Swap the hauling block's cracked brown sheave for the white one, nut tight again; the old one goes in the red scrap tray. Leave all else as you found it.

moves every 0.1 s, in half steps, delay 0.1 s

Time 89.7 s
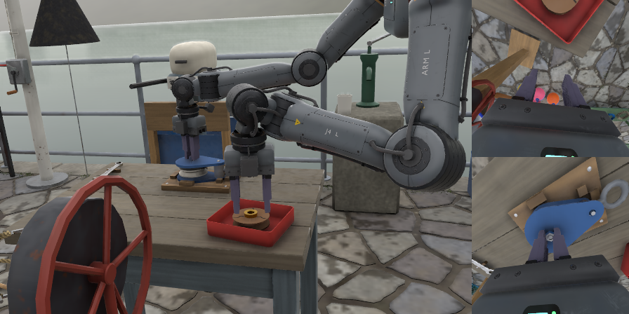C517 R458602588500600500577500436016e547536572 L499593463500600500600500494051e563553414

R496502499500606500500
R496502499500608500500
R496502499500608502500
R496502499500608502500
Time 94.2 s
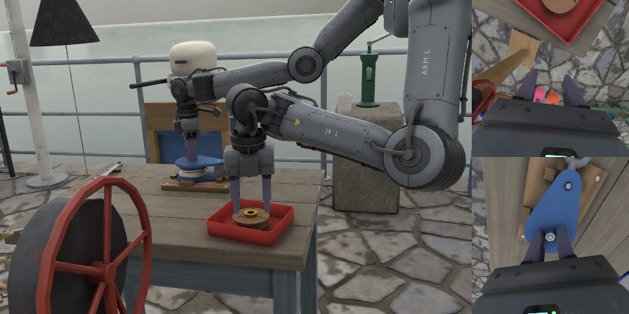C517 R458603588500600500533500406027e544534569 L499593463500600500600500494051e563553414

R500500500498392500500
R498500500500392502500
R500500500500392502500
R500500500500392500500
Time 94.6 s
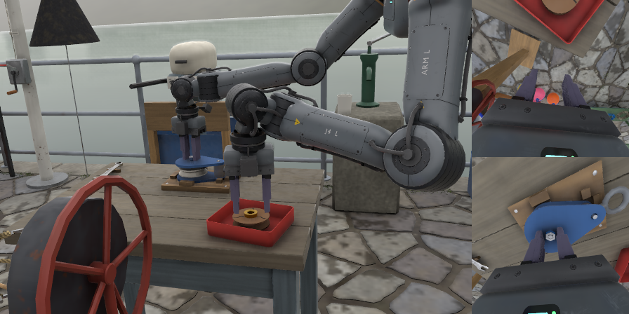C517 R458603587500600500592500462027e547536572 L499593463500600500600500494051e563553414

R500500500500392500500
R498500500498392500500
R500500500498390500500e490488516
R500498500500392500500
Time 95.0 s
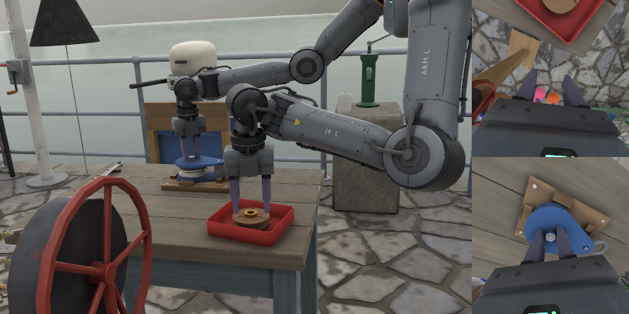C517 R458603587500600500590500543027e546534577 L499593463500600500600500494051e563553414

R500502498500392500500
R498500500500400500500
R500498502500438500500
R502500500
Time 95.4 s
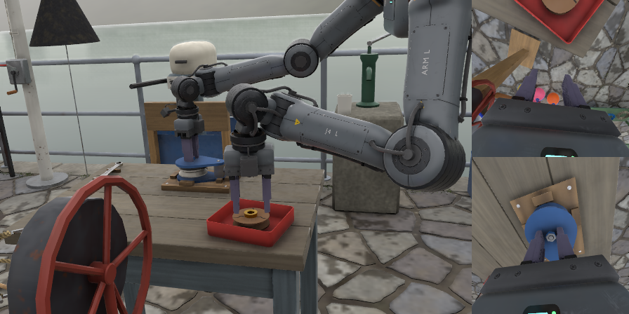C517 R458603587500600500531500595027e542529581 L499593463500600500600500494051e563553414

R502502498498498500500
R500500498498500500473
hold
hold
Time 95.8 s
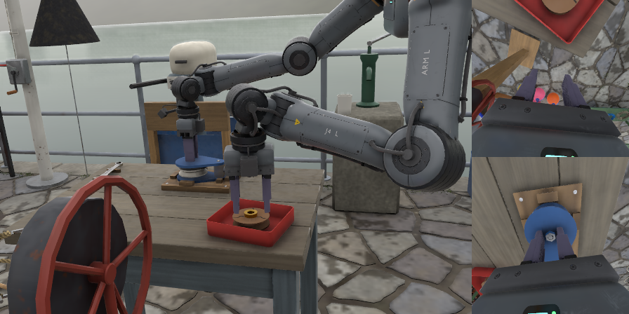C517 R458603587500600500521500598027e542529582 L499593463500600500600500494051e563553414

hold
hold
hold
hold
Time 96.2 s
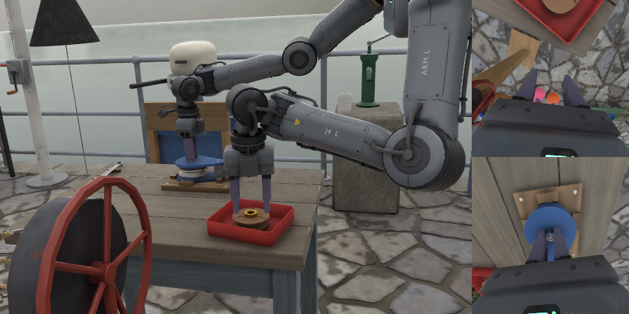C517 R458603587500600500521501598016e542529582 L499593463500600500600500494051e563553414

hold
R500500500500546500500
R498500500500594500500
R498500500500610500500
R500500500500610500500
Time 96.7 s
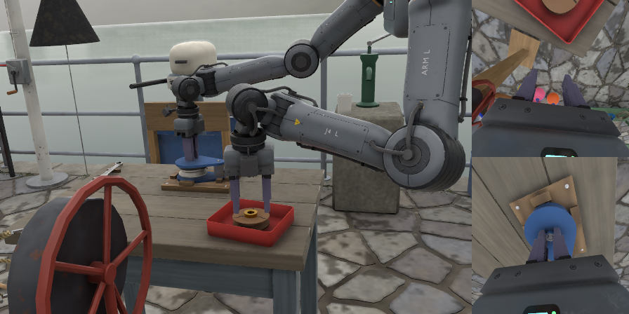C517 R458603587500600500553500585016e544531580 L499593463500600500600500494051e563553414

R500500500500610500500
R500500500500610500500
R498500500500610500500
R498500500498610500500
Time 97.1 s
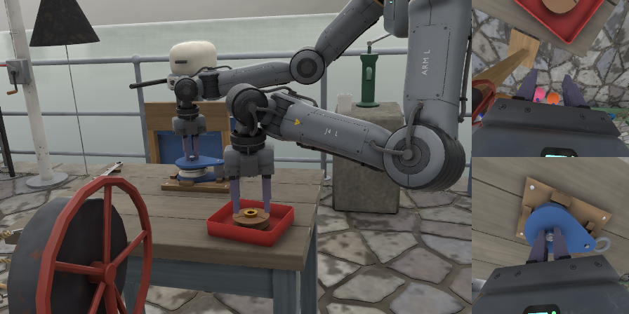C517 R458603587500600500599500517016e547535576 L499593463500600500600500494051e563553414

R498500500498610500500
R498500500500610500500e493496477
R498500500500610500500
R498500498498610500500
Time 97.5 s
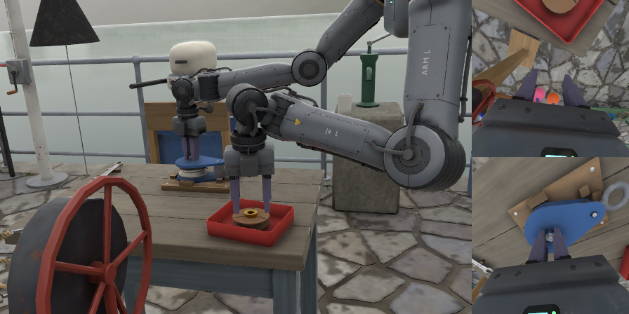C517 R458603588500600500579500438016e546536571 L499593463500600500600500494051e563553414

R498500500500610500500
R498500500500610500500
R498500500498610500500
R498500500498610500500
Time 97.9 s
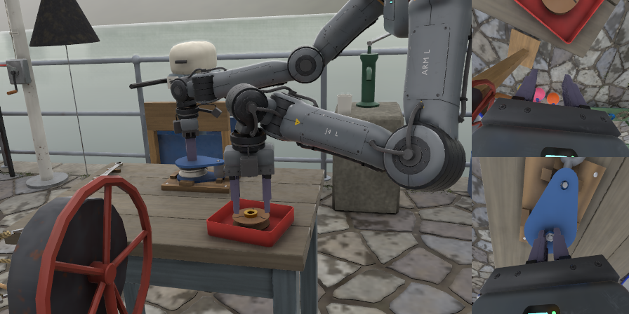C517 R458603588500600500506500400016e543533568 L499593463500600500600500494051e563553414

R498500500500610500500
R498500500500610500500
R498500500500610500500
R498500500500610500500
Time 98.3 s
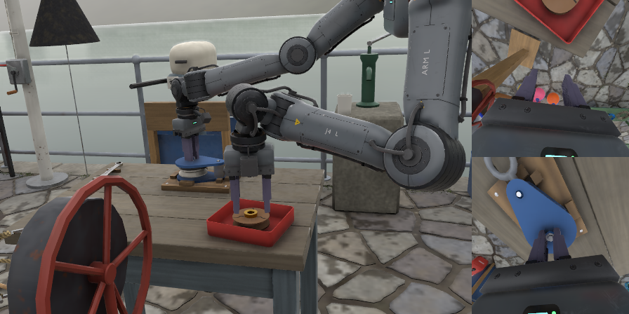C517 R458603587500600500430500429016e537526564 L499593463500600500600500494051e563553414

R498500500500610500500
R500500500500610500500
R500500500500608500500
R500500500500610500500
